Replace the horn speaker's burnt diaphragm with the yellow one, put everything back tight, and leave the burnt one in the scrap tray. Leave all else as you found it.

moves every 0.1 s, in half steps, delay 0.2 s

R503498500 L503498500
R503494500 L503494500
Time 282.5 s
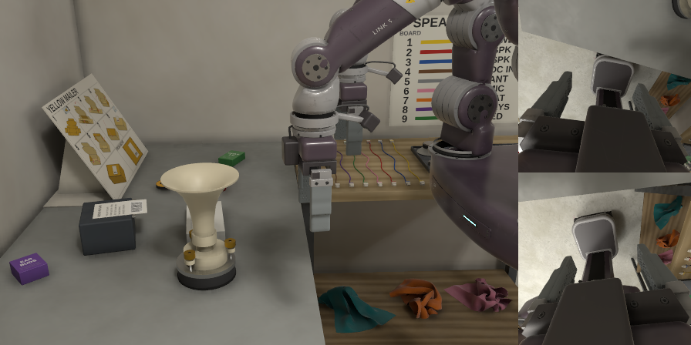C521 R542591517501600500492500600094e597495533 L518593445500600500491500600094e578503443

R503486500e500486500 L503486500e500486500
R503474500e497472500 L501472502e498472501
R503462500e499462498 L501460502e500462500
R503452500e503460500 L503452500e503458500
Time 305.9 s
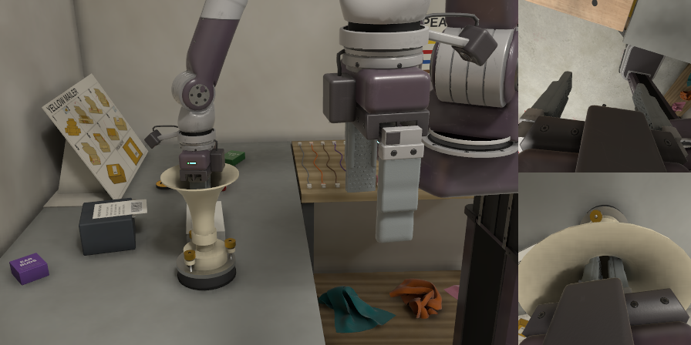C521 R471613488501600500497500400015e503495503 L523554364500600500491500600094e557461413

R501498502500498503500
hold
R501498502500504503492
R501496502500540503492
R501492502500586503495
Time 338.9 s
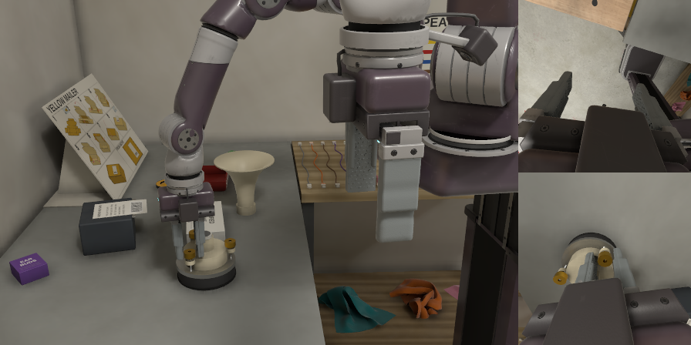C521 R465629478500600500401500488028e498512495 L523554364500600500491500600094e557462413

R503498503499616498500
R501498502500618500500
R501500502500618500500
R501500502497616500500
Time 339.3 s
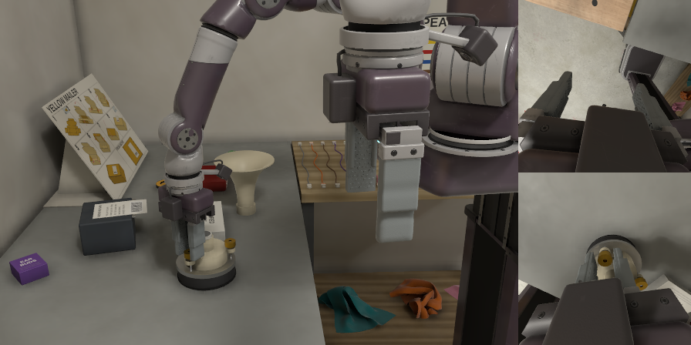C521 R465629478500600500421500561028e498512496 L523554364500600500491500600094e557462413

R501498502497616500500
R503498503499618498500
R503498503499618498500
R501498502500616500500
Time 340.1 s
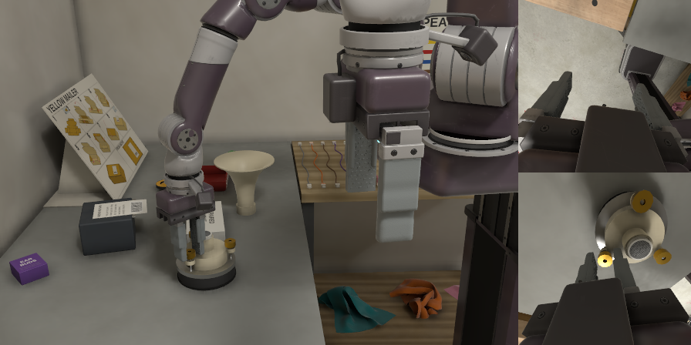C521 R465629478500600500578500563028e498513495 L523554364500600500491500600094e557462413

R503498503500616500500
R501498502499618498500
R501498502499602498487
R501498502500518500500
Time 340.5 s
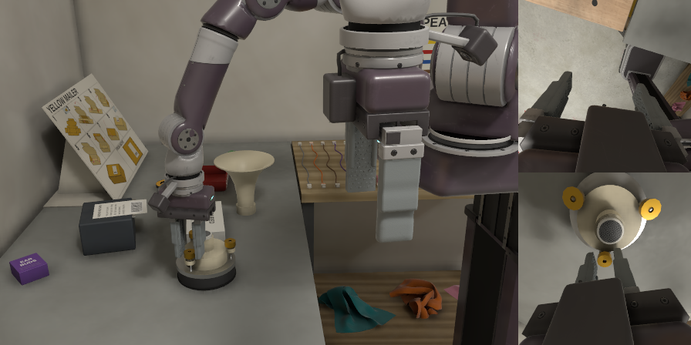C521 R465629478500600500595500468028e498512496 L523554364500600500491500600094e557462413

R501498502500428503500
R501498502500388503500
R501498502501382502500
R501498502501382502493
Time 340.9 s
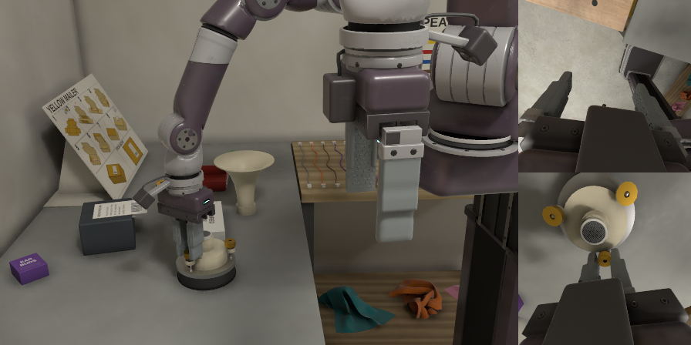C521 R465629478501600500583499444021e498512496 L523554364500600500491500600094e557462413

R501498502501384502504
R501498502501384502500
R501498502501382502500
R501498502500382500500
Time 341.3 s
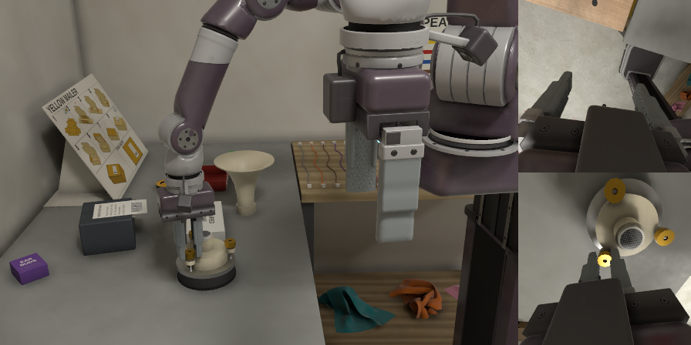C521 R465629478500600500591500541020e499513496 L523554364500600500491500600094e557462413

R501498502501384502500
R501498502501384502500
R501498502501382502500
R501498502501384502500
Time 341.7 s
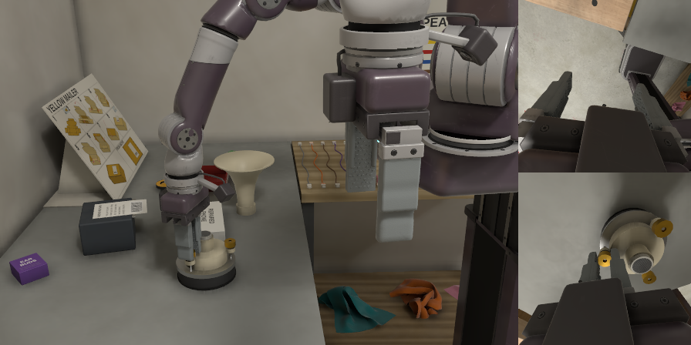C521 R465629478500600500525500597020e499513496 L523554364500600500491500600094e557462413

R501498502501384502500
R501498502501384502500
R501498502501382502500
R501498502501382502500
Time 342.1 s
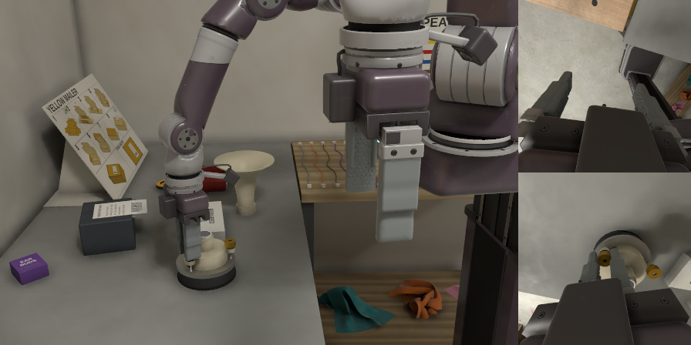C521 R465629478500600500440500580020e499513496 L523554364500600500491500600094e557462413

R501498502501384502500
R501498502501384502500
R501496502500382503500
R501494502500382503500
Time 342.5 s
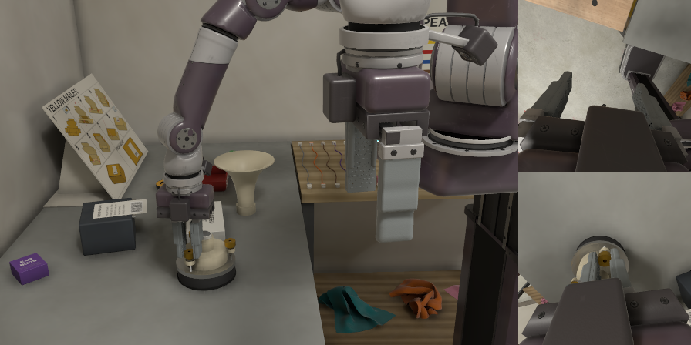C521 R465629478501600500400501503020e499513496 L523554364500600500491500600094e557462413

R501494502500384503500
R503494503501384502500
R503494503501384502500
R501496502501384502500
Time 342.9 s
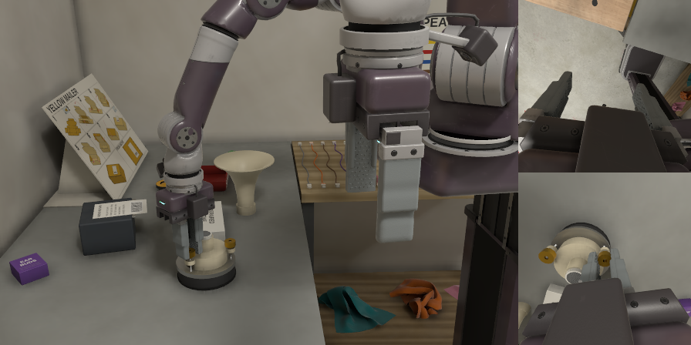C521 R465628478500600500427500432020e499512496 L523554364500600500491500600094e557462413

R501496502500390500500
R501496502500432500500e493494498 Le499502498
R501496502498478501500
hold
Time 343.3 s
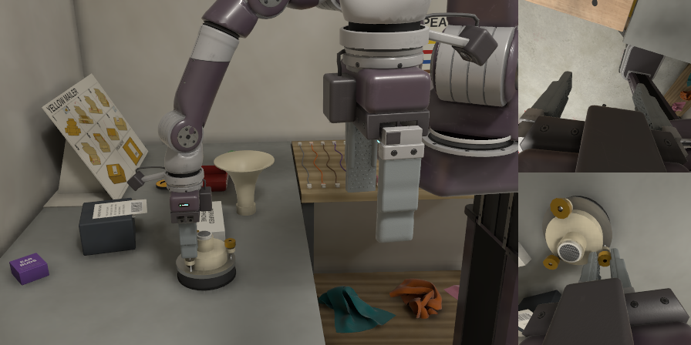C521 R465628478500600500517500401020e499512496 L523554364500600500491500600094e557462413

hold
R501488502500514500500
R501476502500534500500
R501470504500562500500
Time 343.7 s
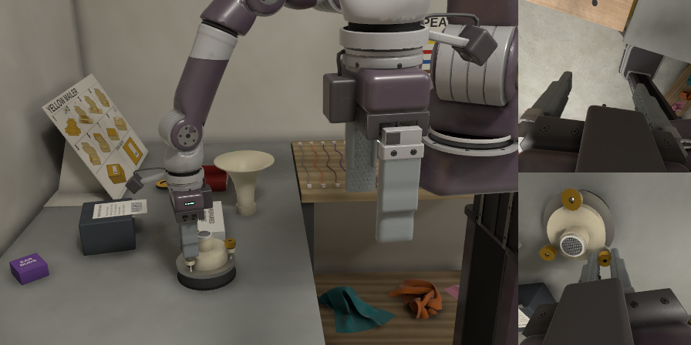C521 R465628478500600500526500404020e498511496 L523554364500600500491500600094e557462413

R499472511499586498500
R487482529499598498500
R475494551499604498500
R461500573500608500500
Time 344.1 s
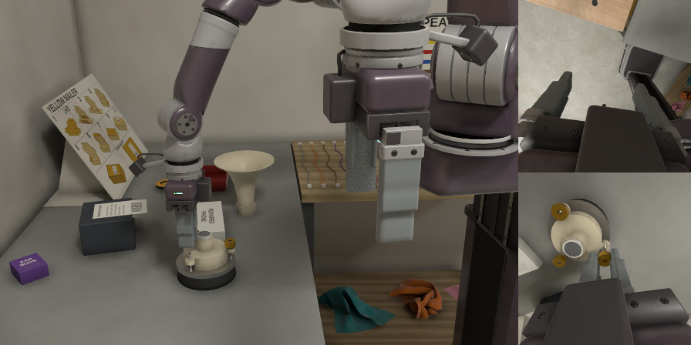C521 R464622478500600500482500402020e499506497 L523554364500600500491500600094e557462413

R453506587500608500500
R451526592500608500500
R456550585500608500500
R468572562500606500500
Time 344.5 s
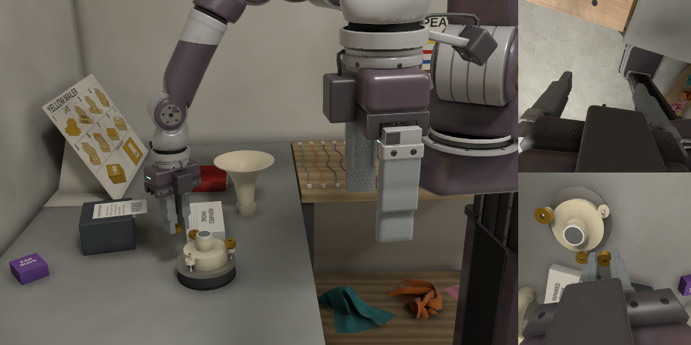C521 R456622493500600499416500446020e495508506 L523554364500600500491500600094e557462413

R481584536501604502500
R493572516501596502500
R499552506501580502500
R503530500498550501500
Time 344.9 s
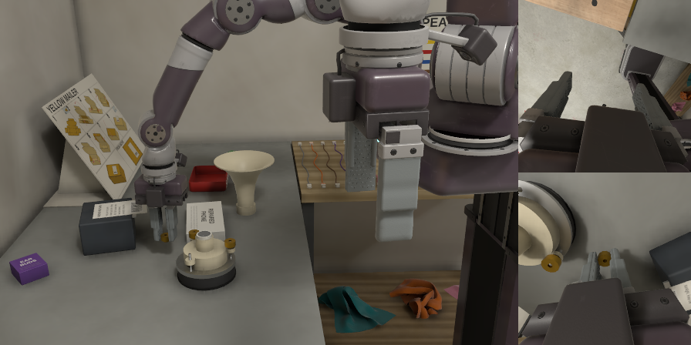C521 R448637506501600500403501525020e488523514 L523554364500600500491500600094e557462413

R503512500498524501500
R501504502
R501500502500502500500
hold
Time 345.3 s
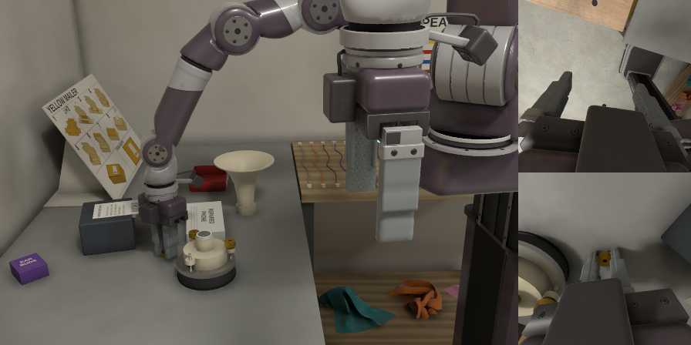C521 R448645507500600500421500561020e487530515 L523554364500600500491500600094e557462413

hold
R501500502500500500512
hold
hold
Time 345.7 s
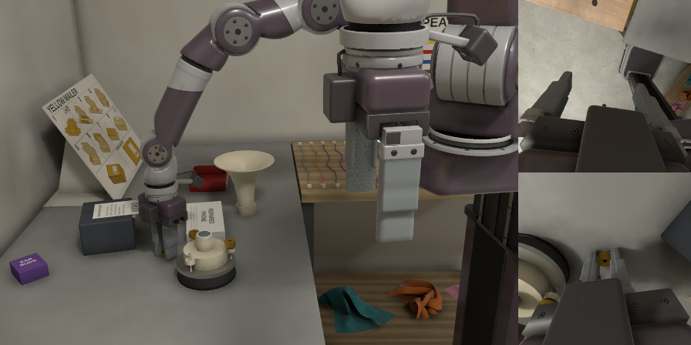C521 R448645507500600500422500563020e487530515 L523554364500600500491500600094e557462413

hold
R503490500500508500500
R503474500500524500500
R506448501500548500500
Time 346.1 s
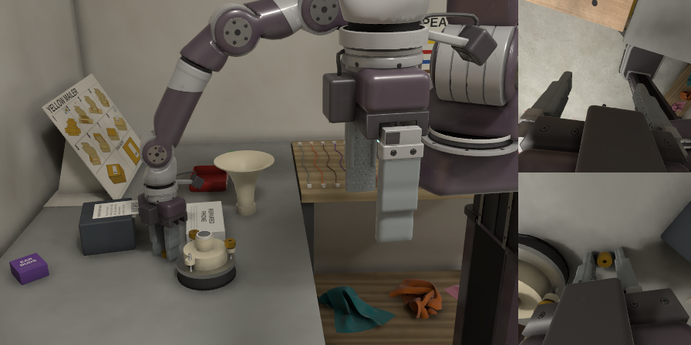C521 R448645507500600500422500563032e487530515 L523554364500600500491500600094e557462413

R510420497500578500500
R530410486499600498500
R558420473499608498500
R581442460499612498500
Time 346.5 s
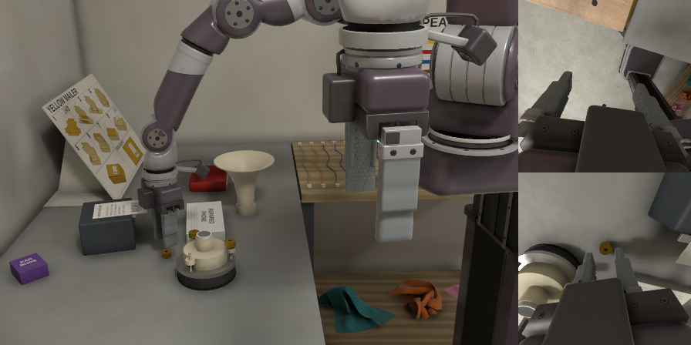C521 R449637506500600500443500582032e489519514 L523554364500600500491500600094e557462413

R595470452499614498500
R598492449497610497500
R596504450497606497500
R582506459499590498500
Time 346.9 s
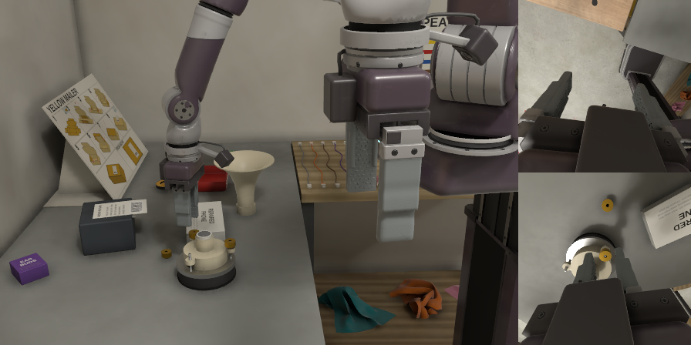C521 R465622498499600500532500595032e498503508 L524554364500600500491500600094e557462413

R560508472499562498500
R534508485499534498500
R515504496499514498500
hold
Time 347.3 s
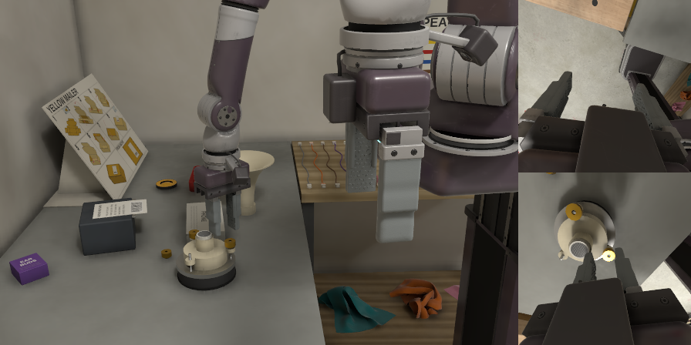C521 R481623489499600501584500555032e504500500 L523554364500600500491500600094e557462413

hold
hold
R501502502
R503510503
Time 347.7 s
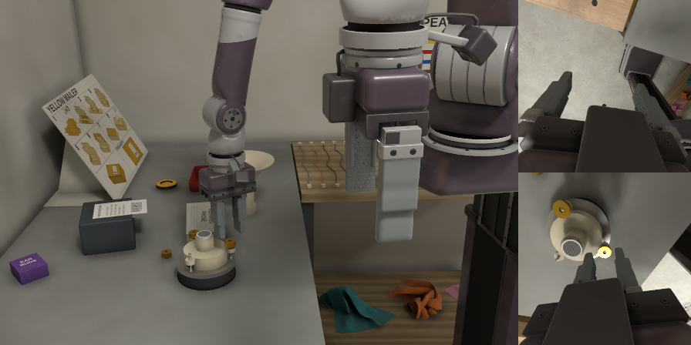C521 R483623489500600500587500550032e504500499 L523554364500600500491500600094e557462413

R503520503
R501526502
R501522502
R501514502498492501483
